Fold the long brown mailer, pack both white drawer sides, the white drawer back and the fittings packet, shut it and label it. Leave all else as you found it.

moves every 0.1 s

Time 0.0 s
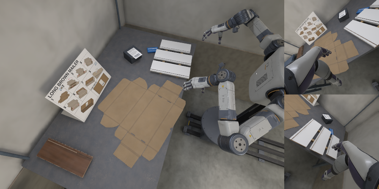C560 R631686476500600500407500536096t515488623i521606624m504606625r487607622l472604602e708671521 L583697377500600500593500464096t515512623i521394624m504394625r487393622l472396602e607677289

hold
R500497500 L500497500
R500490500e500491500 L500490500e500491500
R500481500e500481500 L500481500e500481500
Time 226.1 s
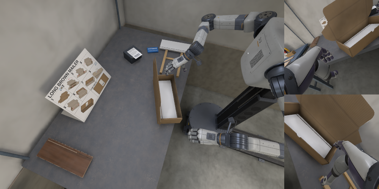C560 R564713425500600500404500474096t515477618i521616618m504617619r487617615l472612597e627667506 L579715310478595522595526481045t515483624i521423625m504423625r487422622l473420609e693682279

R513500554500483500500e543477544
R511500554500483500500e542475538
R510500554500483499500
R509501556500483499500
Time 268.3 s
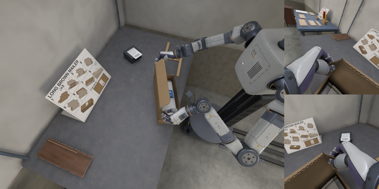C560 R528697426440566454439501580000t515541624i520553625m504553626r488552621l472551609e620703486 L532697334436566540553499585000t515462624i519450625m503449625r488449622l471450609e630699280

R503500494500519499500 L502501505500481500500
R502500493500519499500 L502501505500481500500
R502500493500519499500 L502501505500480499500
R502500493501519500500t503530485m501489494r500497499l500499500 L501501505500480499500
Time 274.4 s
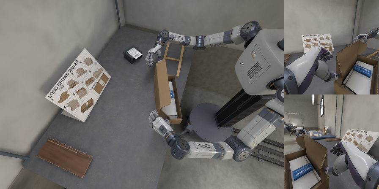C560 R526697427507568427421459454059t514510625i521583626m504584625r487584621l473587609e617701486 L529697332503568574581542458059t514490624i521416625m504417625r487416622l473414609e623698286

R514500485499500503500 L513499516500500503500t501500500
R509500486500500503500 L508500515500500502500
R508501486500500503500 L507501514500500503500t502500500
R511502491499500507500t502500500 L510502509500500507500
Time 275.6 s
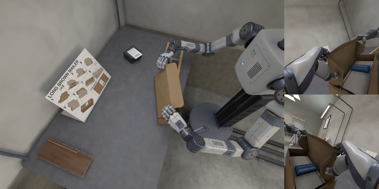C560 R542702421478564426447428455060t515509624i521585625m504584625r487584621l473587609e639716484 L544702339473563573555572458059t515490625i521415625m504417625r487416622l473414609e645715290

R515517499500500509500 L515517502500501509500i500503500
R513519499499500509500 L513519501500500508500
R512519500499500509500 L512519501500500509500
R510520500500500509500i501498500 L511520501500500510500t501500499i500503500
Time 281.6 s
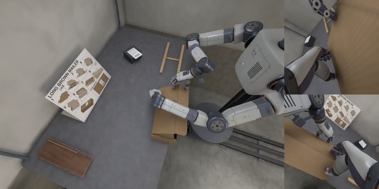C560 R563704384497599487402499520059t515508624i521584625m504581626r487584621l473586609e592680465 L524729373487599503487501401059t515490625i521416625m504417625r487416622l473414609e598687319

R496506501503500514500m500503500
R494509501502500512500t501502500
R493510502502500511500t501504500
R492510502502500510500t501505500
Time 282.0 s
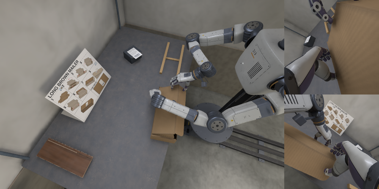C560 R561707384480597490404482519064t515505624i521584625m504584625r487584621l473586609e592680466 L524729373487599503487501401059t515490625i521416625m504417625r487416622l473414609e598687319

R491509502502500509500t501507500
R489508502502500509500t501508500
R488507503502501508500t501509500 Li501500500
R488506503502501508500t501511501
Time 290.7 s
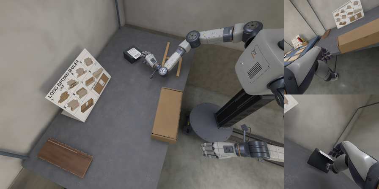C560 R502725468443553563464415539032t515523625i521570625m504570626r488571622l473573609e596682474 L593712291474595516597526503059t516491624i521416626m504417625r487416622l473414609e706701279

R493501508
R485502516
R481502520
R483502518
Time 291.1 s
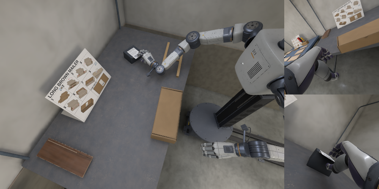C560 R496726474443553563464415539032t515523625i521570625m504570626r488571622l473573609e596682473 L593712291474595516597526503059t516491624i521416626m504417625r487416622l473414609e706701279

R490500512
R497500504
hold
Rt500506500i500495500m500494500r500495500l500495500
hold
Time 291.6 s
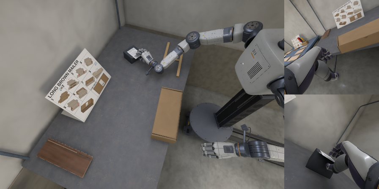C560 R494726476443553562464415539030t515524625i521569625m504569626r488570622l473572609e595682472 L593712291474595516597526503059t516491624i521416626m504417625r487416622l473414609e706701279

Rt500506500i500495500m500494500r500495500l500495500
R500500500t500505500i500495500m500494500r500495500l500495500
Rt500505500i500495500m500494500r500495500l500495500
Rt500505500i500495500m500494500r500495500l500495500
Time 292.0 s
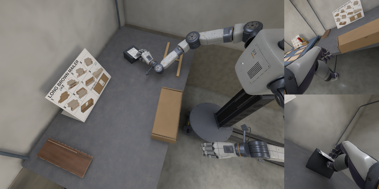C560 R494726476443553563464415539015t515532625i521562625m504561626r488563622l473565609e595682472 L593712291474595516597526503059t516491624i521416626m504417625r487416622l473414609e706701279

Rt500505500i500495500m500494500r500495500l500495500
Rt500505500i500495500m500494500r500495500l500495500
Rt500505500i500495500m500494500r500495500l500495500
Rt500505500i500494500m500499499r500495500l500495500
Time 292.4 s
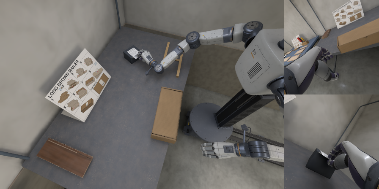C560 R494725476443553563464415539004t515537625i521556626m504555627r488557622l473559609e595682472 L593712291474595516597526503059t516491624i521416626m504417625r487416622l473414609e706701279

Rt500503500i500494500r500495500l500495500
Rt500504498i500499499m500496498r500493500l500493500
Rt500509497i500497498m500495499
Rt501513495i500495497m500495499r500497499
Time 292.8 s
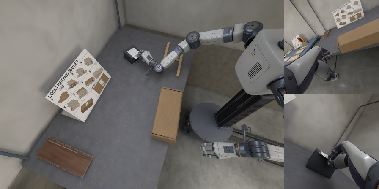C560 R494725476443553563465415539001t515538625i521554625m504554626r487551623l473552609e595682472 L593712291474595516597526503059t516491624i521416626m504417625r487416622l473414609e706701279

Rt501514495r500497499
R500501500m500495498
R500497499t501511496r501496498
R502490498
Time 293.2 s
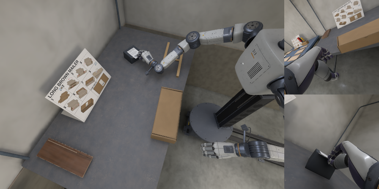C560 R494724476443553563464415539000t515540624i521553625m504554626r487551623l473551609e595682472 L593712291474595516597526503059t516491624i521416626m504417625r487416622l473414609e706701279

R505479494e499486513
R510469489e498481517
R514460484i499495498r500499500
R518459479
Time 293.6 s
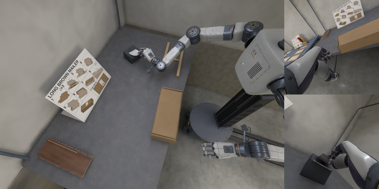C560 R498713472443553562464415539000t515542623i521553625m504552625r488548621l473551609e595675479 L593712291474595517597526503059t516491624i521416626m504417625r487416622l473414609e706701279

R520464470
R522473461500499500500
R522484454501495500500e495495493
R522492451501493499500e494497490
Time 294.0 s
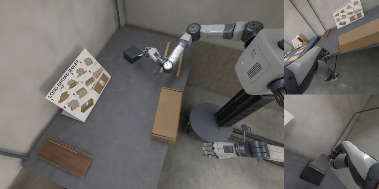C560 R507701457441553561463415538000t515542623i521553625m504552625r488548621l473551609e594671480 L593712291474595516597526503059t516491624i521416626m504417625r487416622l473414609e706701279

R521497450501492499500e494501486
R521498449501491500500e494503484
R521498449501491500500t501507498m501496498e494503482
R521498451501492499500e494503480
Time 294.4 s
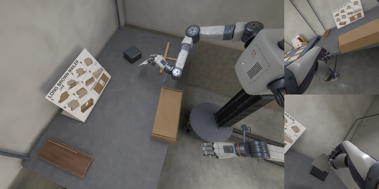C560 R515700436434553554458415532000t515542623i521553625m504552625r488548621l473551609e592672474 L593712291474595516597526503059t516491624i521416626m504417625r487416622l473414609e706701279

R522497449501491499500e494503478
R521497450501491500500e494503477
R521498450501491500500e494503474
R521497451501492499500e495503474
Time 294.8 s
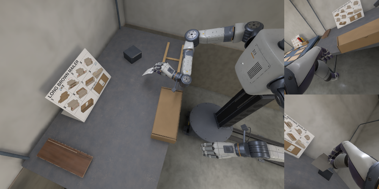C560 R524699415428552546454415525000t515542624i521553625m504552625r488548621l473551609e589673464 L593712291474595516597526503059t516491624i521416626m504417625r487416622l473414609e706701279

R522497450500491499500e495502470
R522498450500491499500e498507471
R521497450501491500500e501511470
R521498451501491500500e504517470
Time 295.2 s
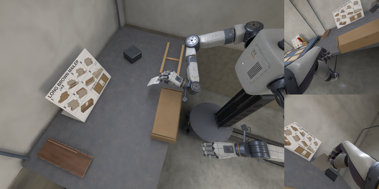C560 R533698393423553537450415518000t515542624i521553625m504552625r488548621l473551609e588676452 L593712291474595516597526503059t516491624i521416626m504417625r487416622l473414609e706701279

R521498451501491500500e509523471
R521498450501491499500m500495497l500499500e514529471
R521499451501491499500e518531470
R521503451500491500500e521533468
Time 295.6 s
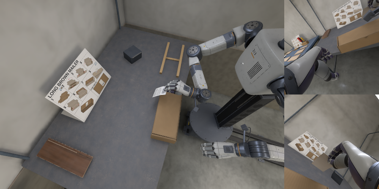C560 R542697372420553528447416510000t515541624i521553625m504552625r488548621l473550609e593687439 L593712291474595516597526503059t516491624i521416626m504417625r487416622l473414609e706701279

R520510452500492500500e526534467
R518514456501494500500e526528467
R512511473
R505504490500498501500
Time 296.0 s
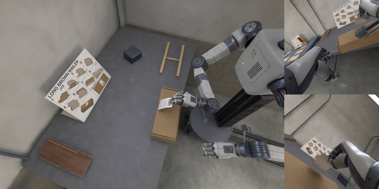C560 R549701355418553522446416505000t515541624i521553625m504552625r488548621l473550609e602698427 L593712291474595516597526503059t516491624i521416626m504417625r487416622l473414609e706701279

hold
R499500501
R500502500
R502508500500498500500
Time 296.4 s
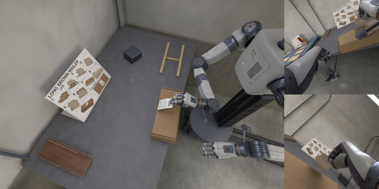C560 R549702355418553521447415505000t515541624i521553625m504552625r488548621l473550609e602698427 L593712292474595516597526503059t516491624i521416626m504417625r487416622l473414609e706701279

R504516502500497500500
R507518501500497500500e510513506
R510517499e515517501
R511515498
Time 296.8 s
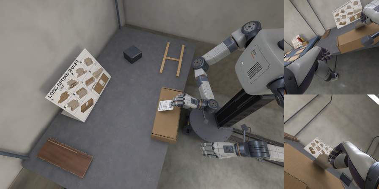C560 R551708355417553518447415503000t515541624i521553625m504552625r488548621l473550609e606703429 L593712292474595516597526503059t516491624i521416626m504417625r487416622l473414609e706701279

R511515498
R510517498e513512497
R508518498e518515497
R506519499e515513498
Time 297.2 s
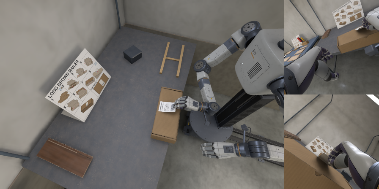C560 R555715354417553518447415503000t515541624i521553625m504551625r488548621l473550609e612708428 L593712291474595516597526503059t516491624i521416626m504417625r487416622l473414609e706701279

R505517499
R503511499
hold
hold
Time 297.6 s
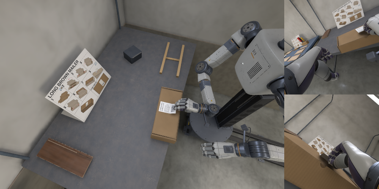C560 R557720353417553518447415503000t515541624i521553625m504551625r488548621l473550609e614710428 L593712291474595516597526503059t516491624i521416626m504417625r487416622l473414609e706701279

R502501499t501511496i500493497m501495497r500499499
R503500498
R503499498t500504499i500498499m500498499r500499500
R501497498499500498500t500499500i499501500m499501500r500502501l500501500
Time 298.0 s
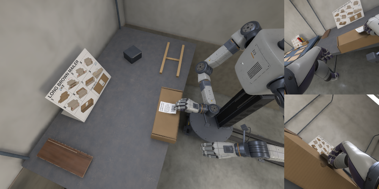C560 R557720353417553518447415503000t515541624i521553625m505552625r488547621l473550609e615710427 L593712292474595516597526503059t516491624i521416626m504417625r487416622l473414609e706701279

R499494499498501492500t500496500i500504500m499504500r500505501l500504500
R497491499496501486500t500499500i500501500m500501500r500502500l500501500
R495492500495501482500t501498500i500502500m500502500r500503500l500503500e493493498
R495494500495502481500t501494500i500506500m500507500r500508500l500506500e487488498
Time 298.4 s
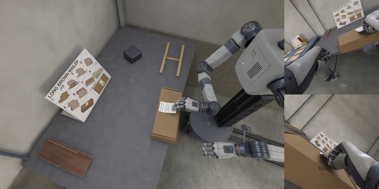C560 R556718353428567516433426508002t514538624i521556625m504554625r488551621l473552609e614709427 L593712291474595516597526503059t516491624i521416626m504417625r487416622l473414609e706701279

R494495500495502482500t501488500i500510501m500512501r500513501l500517500e485486497
R494496500495502481500t501491500i500505501m500507501r500510500l500510500e486486498
R494497501495501481500t502486499i500508500m500509500r500509500l500511500e486486499
R495498501496501481500i500504500m500505500r500507500l500506500e486486499
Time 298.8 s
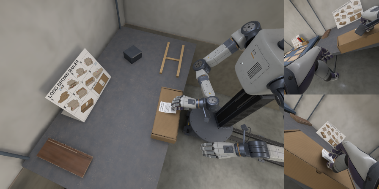C560 R555717353449585512416447514021t514528624i521564626m504564625r488563621l473566609e608703426 L593712291474595516597526503059t516491624i521416626m504417625r487416622l473414609e706701279

R495498501496502482500t502486499i500507500m500507500r500509500l499508500e487485499
R494498501495502482500t501488500i500506500m500506500r500508500l499507500e488485499
R494500501495502481500t500490500i500506500m500506500r500506500l500506500e488485500
R493501503495502481500t499499501i500506500m500506500r500506500l500506500e488485501
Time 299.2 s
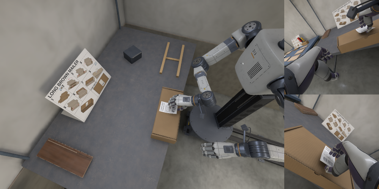C560 R553717353473596507406472519044t516513623i521572625m504572625r488573622l472575609e602697426 L593712291474595516597526503059t516491624i521416626m504417625r487416622l473414609e706701279

R493501502495502481500t499503501e488485501
R493502502495502481500t499502501i500505500m500505500r500505500l500505500e489485501
R494504502496501482500i500504500e489485502
R495503502496501483500e490486502
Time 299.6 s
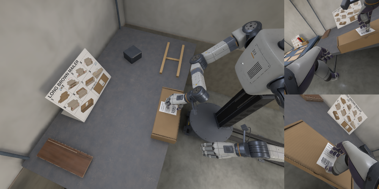C560 R552719354500600500403500523049t515515624i521578625m504578625r488579622l473581609e598691426 L593712291474595516597526503059t516491624i521416626m504417625r487416622l473414609e706701279

R497502501497501489500r500501500e494491501
hold
hold
R500500500500500500500
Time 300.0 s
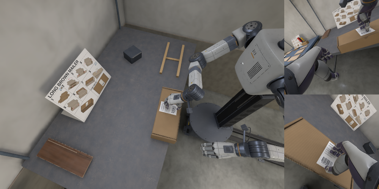C560 R551719354510600498403510523050t515514624i521579625m504579625r488579621l473581609e596689427 L593712291474595516597526503059t516491624i521416626m504417625r487416622l473414609e706701279

hold
R502502500500501500500
R504504500500503500500e499499501
R503507500e497497503
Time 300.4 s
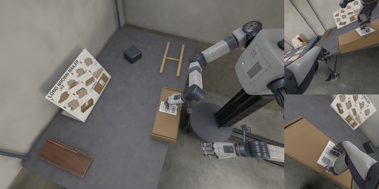C560 R552720354510599497404510525050t515514624i521579625m504579625r488579621l473581609e596689427 L593712291474595516597526503059t516491624i521416626m504417625r487416622l473414609e706701279

R501508501e497497504
R500507501e499499502
hold
hold
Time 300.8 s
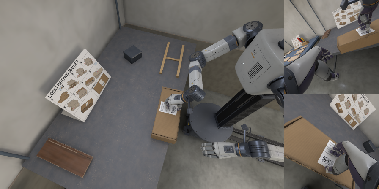C560 R552721354508600497404509526050t515514624i521579625m504579625r488579621l473581609e595687428 L593712292474595516596526503059t516491624i521416626m504417625r487416622l473414609e706701279

R501498500501500501500t500497500i500504500m500504500r500503500l500503500e496494502
R501490500502500503500t500494500i500508500m500507500r500506500l500506500e491485503
R494488501502500505500r500506500l500504500e489480504
R488493503502500506500t500495500m500505500r500505500l500504500e490481505
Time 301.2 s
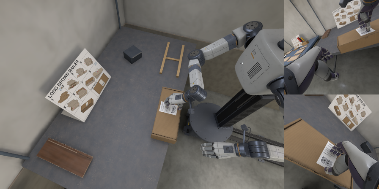C560 R551718354504600499403504526060t515510624i521585625m504585625r488585622l473587609e593683429 L593712291474595516597526503059t516491624i521416626m504417625r487416622l473414609e706701279

R487500504501500505500t500496500i500503500m500503500r500504500l500504499e492486505
R489503503501500504500e495491504
R493506502i500501500e497494503
R497508501e498496502
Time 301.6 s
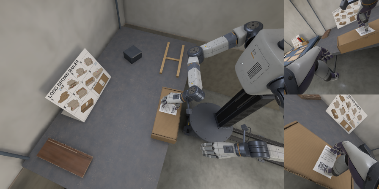C560 R547719356498600501403498526067t515506624i521588625m504587625r488588622l473587610e590678430 L593712291474595516597526503059t516491624i521416626m504417625r487416622l473414609e706701279

R499511500l499503499e499497502
R500512500e499498501
hold
R501506500
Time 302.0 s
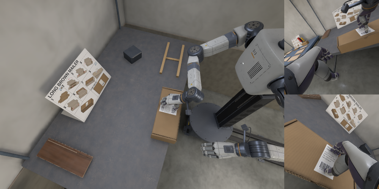C560 R547722356497600501403497526067t515506624i521588625m504588625r488588622l473587610e589677431 L593712292474595516596526503059t516491624i521416626m504417625r487416622l473414609e706701279

hold
Rm501500501
hold
Rt500499500
R500505500
R500498500i499499501m500501502e497493501
R501489501500499500500t500493500i499505501m500506502r500505500l499507498e492481503
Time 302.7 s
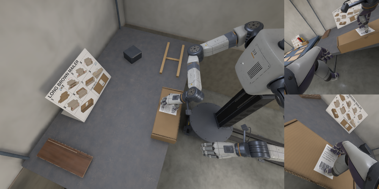C560 R547721356498600501403497526068t515506624i521588626m504589626r488588622l473588610e589676431 L593712291474595516597526503059t516491624i521416626m504417625r487416622l473414609e706701279

R506472504500499502500t500483499i500516499m500518500r500513500l499514494e488469509
R515460510501499505500t500485499m500515499e487461514
R529464519501498506500r500509500e489466522
R540478528502498506500r500506500l499506497e493481529
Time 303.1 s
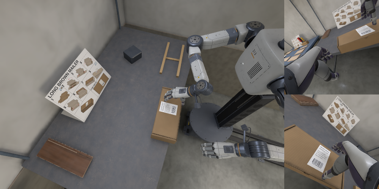C560 R555707361490599502403490524096t515490624i521604624m504604625r487602622l473599605e584662437 L593712291474595516596526503059t516491624i521416626m504417625r487416622l473414609e706701279

R545487533502498506500i500501500e496487527
R546490533502498506500e496477522
R547490533502498506500e495463518
R547492534502498505500e496457511
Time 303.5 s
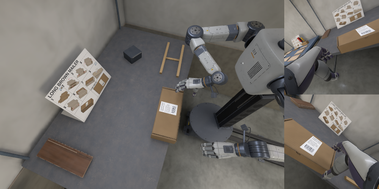C560 R573703375480598503404480520096t515490623i521604624m504605625r487605622l472603603e582653446 L593712291474595516597526503059t516491624i521416626m504417625r487416622l473414609e706701279

R546494534502498505500e499459504
R547497535502498505500e501460496
R546499535502498506500e503463485
R544501534502499505500e505468477
